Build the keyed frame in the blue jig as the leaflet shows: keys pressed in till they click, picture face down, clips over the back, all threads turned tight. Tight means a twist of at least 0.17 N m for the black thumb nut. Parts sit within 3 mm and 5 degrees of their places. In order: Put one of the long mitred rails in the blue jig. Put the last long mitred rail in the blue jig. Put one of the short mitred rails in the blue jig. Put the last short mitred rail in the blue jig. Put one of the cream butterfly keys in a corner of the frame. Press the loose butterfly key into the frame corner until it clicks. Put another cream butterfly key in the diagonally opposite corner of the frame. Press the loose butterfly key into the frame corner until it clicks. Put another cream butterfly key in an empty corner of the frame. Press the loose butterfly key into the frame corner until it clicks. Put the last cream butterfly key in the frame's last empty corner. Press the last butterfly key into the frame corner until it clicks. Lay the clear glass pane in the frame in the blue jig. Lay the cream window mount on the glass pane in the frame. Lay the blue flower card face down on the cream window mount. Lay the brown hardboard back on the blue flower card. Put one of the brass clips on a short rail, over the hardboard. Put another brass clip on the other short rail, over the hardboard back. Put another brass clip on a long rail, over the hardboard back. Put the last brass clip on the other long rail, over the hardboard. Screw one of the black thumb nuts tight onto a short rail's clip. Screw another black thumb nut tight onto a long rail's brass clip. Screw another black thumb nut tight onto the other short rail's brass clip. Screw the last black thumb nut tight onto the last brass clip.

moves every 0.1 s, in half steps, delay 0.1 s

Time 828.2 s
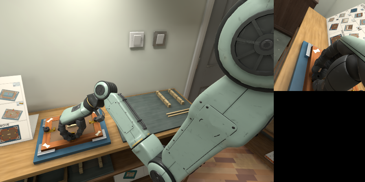C531 R439631364487599498401487490012t515539648i531570649m508572650r486551568e531609316

R498500499502548501500t514527490m500487494
R500498500502530501500
hold
R499500502
Rt515527490i497488495
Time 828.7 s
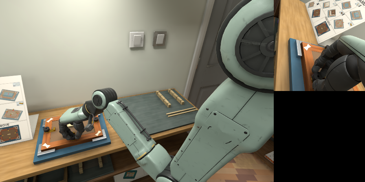C531 R439631364488599503403487520012t515540648i531570650m508572650r486552567e536611309

R499500502500506500500
R497500501500524500500
R498500499500542500500t516527489m499486493
R498500499500550500500
R498500499502548501500
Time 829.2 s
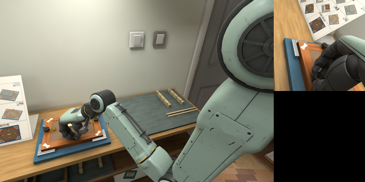C531 R439631364488599504407487535012t515540648i531570649m508572650r486552567e538611306

R500498500502532501500
R499498502t517527490
hold
hold
R499500502500518500500
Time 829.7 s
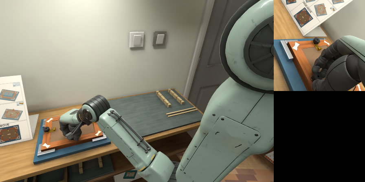C531 R439631364489599507418487555013t516539648i531570649m507572650r486552567e539611304

R499500502500536500500t517528489
R498500499500542500500
R499498502500538500500
R501498503500524500500
R499500502
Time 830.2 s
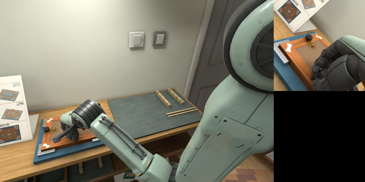C531 R439631363492599510434487574013t517539648i531570649m507572650r486552567e538611304

hold
hold
R501498503500504500500t513521493i497491497m500489495
Rt505507498i499497499m500496498
Rt500499500i500501500m499500500
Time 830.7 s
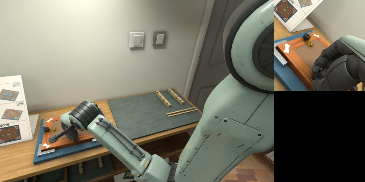C531 R439631363492599510437487577013t517539648i531570649m507572650r486552567e538611304

Rm500501500
Rt502500500i500501500
Rt502500500i500501500m500501500
Rt502498500i500503500m500503500
Rt502495500i500508500m500506500r500498504
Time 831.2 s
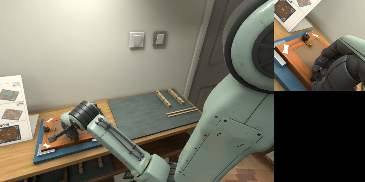C531 R439631364492599510438487578019t516536648i532573650m507574650r486552567e537611304

Rt503495500i499508500r500499506
Rt502498500i499505500m501503500r501499506
R500500500500498500500i499501500r501499506
R500490500500492500500m501501500r500499505
R500480500500482500500r500498505
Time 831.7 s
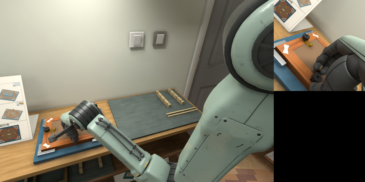C531 R439631364492599510437487577029t519531648i531580650m508579650r487550575e537611304

R500484500500464500500
R502494501500448500500r500499502
R503500502499440502500
R501500503499438502500
R501500503500438500500
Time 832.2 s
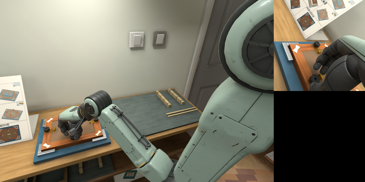C531 R439628364488599506411487544029t519532648i531580650m508580650r486548580e538611305

R501500503500436500500
R501500503498436499500
R500500504498436499500
R499504502498446499500
R499508502498460499500
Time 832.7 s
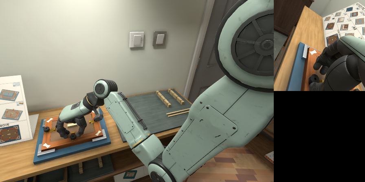C531 R439628364487599499402487486029t519532648i531580650m508580650r486548580e531609316

R500508500500476500500
hold
hold
hold
R500504500m500499500
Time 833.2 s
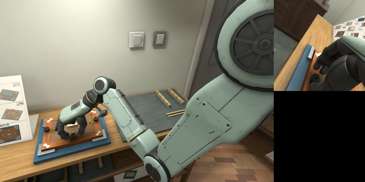C531 R439629364487599497405487472029t519532648i531580650m508580650r486548580e527608320

R499508502t500504500i500497500m500495500
R500508500
R500506500t500504500i500496500m500495500
R500504500t500503500i500496500m500495500
R500502500t500498500i500496500m500495500
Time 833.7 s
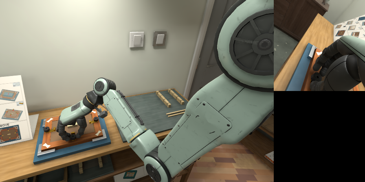C531 R439631364487599497405487472021t519535648i531576650m508574650r486548580e528608320

Ri500496500m500498500
R500500500500504500500i500496500m500500499
R501500498500526500500i500496500
R501500498500552500500i500496500
R502500497500562500500t501510498i499497498m499495498r500500499
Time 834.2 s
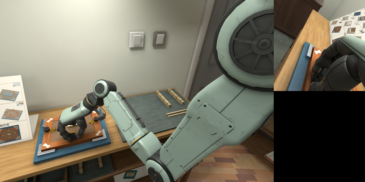C531 R438631364487599498402487485020t519533648i531571650m508573650r486548580e529609318

R501500498500564500500t502520495i498493497m499490497r500500496
R500500500502564501500t503527491i498489495m499486494
R501500503502560501500t504522493i498490497m499487495r500500496
R501498503502538501500t505518495i499493498m499488495r500500497
Rt507520494i498493498m499486494r500500497
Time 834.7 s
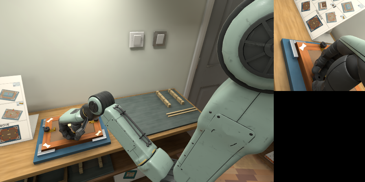C531 R438631363488599505409487540014t515537647i531568649m508573650r486548575e538611306

Rt508523493i498493497m499485493r500501497
Rt509524492i498492497m499484493r500501497
R502500504500504500500r500501497
R502500504500518500500m499484492r500501497
R501500503500532500500
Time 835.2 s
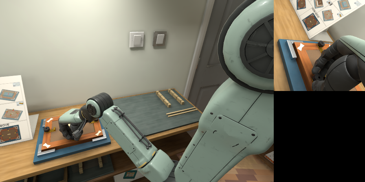C531 R438631363488599506411487545014t516538648i530567649m509573650r486550570e539611305

R499500502500538500500
R501500503500538500500t510524492i498493497m498482492r500502499
R502500504500524500500
R501500503
Rt513524492i499495498m498481491
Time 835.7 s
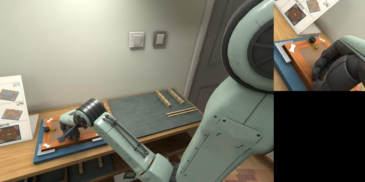C531 R438631363490599509426486566013t514538647i530565648m509574651r486552568e539611304

hold
Rt510518495i499497499m498486494
Rt503506499i499499500m500495498
Rt500499500i499500500m501500500
Ri500501500m501501500
Rt501500500m500501500
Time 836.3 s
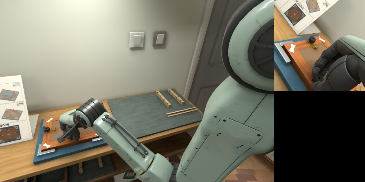C531 R438631363490599509427486567016t513536648i530567649m509575651r486552568e539611304

R503500502t501500500i500501500
Rt501498500i500503500m500503500
Rt503493500i500511500m500508499r500498503
Rt504491501i500515500m499512499r500497507
Rt504490501i500519500m499515499r500497508
Ri500511501m499513500r500499507
Rt502498500i500504501r500500505
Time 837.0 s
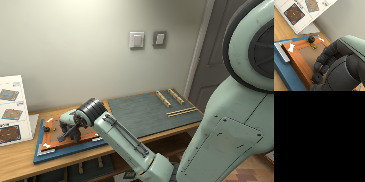C531 R438631363490599509427486567040t517526648i530584649m508587649r486549574e539611304

R498498499m500498501r500500503
R500478500t501500500m500495500
R504456505500498500500m500495500r500500501
R513444529499484497500
R522444553501466494500
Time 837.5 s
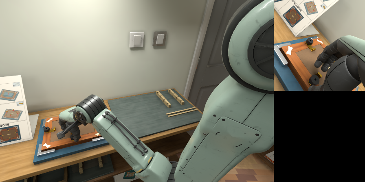C531 R439626364490599509426486566046t519524648i530588650m508589650r486549579e537611305

R530450570504458493500
R535462577504454493500
R535466580504450493500
R537464581505448491500
R538464584507448493500
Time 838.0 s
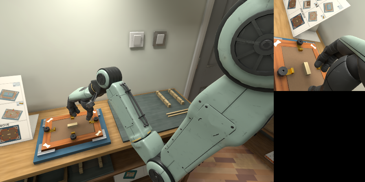C531 R447614382492599509406490532045t519524649i530588650m508588649r486549580e529608319

R538464584508448495500
R539464585508448495500
R539464585508448495500
R539468582507450497500
R537474581508452498500
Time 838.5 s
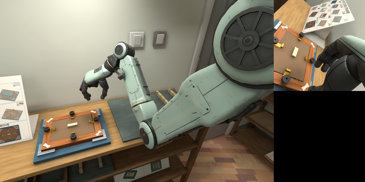C531 R457604405492599512402494482045t519524649i530588650m508588649r486549580e523598346

R530490565507466500500
R521508546504480498500
R511512523
R503504507
R500500500
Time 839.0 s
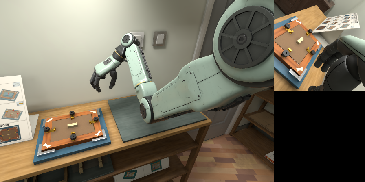C531 R464602421489599513411496455045t519524649i530588650m508588649r486549580e523588361

hold
hold
hold
hold
hold
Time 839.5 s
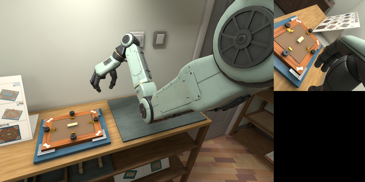C531 R464602421489598514411497456045t519524649i530588650m508588649r486549580e523588361

hold
hold
hold
hold
hold
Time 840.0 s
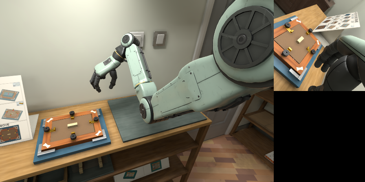C531 R464602421489598514410497456045t519524649i530588650m508588649r486549580e523588361

done
